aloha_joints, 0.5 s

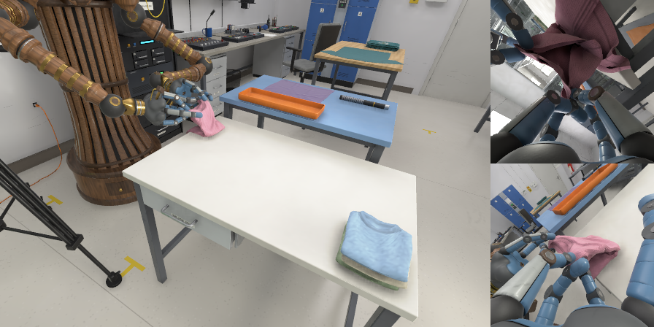R joints 16 98 -132 79 -131 -39 32, 762 181 800, 4 97 -24, 20 -25 -95, 0, tips 0 -4 175, 139 0 161, 0 16 180, 22 0 138. L joints 66 57 -113 129 -31 -91 85, 710 292 799, 92 37 -14, -13 -5 -99, 1, tips 0 5 176, -22 0 138, 0 -15 180, -52 0 179. Torso joints 111. Base. Camera 1686 -264 1231, -62 54 -57, 62 78 6
[1.148, 1.003, -1.978, 2.253, -0.549, -1.586, 1.489, 0.00, 0.000, 0.005, 0.176, -0.022, 0.000, 0.138, 0.000, -0.015, 0.180, -0.052, 0.000, 0.179, 0.279, 1.706, -2.306, 1.381, -2.283, -0.683, 0.554, 0.00, 0.000, -0.004, 0.175, 0.139, 0.000, 0.161, 0.000, 0.016, 0.180, 0.022, 0.000, 0.138, 0.111, 0.000, 0.000, 0.000]

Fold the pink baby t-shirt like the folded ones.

[1.161, 0.991, -2.008, 2.250, -0.576, -1.584, 1.501, 0.00, 0.000, 0.001, 0.174, -0.022, 0.000, 0.137, 0.000, -0.002, 0.172, -0.053, 0.000, 0.179, 0.290, 1.692, -2.303, 1.400, -2.281, -0.671, 0.528, 0.00, 0.000, -0.001, 0.173, 0.139, 0.000, 0.161, 0.000, 0.002, 0.173, 0.022, 0.000, 0.138, 0.111, 0.000, 0.000, 0.000]
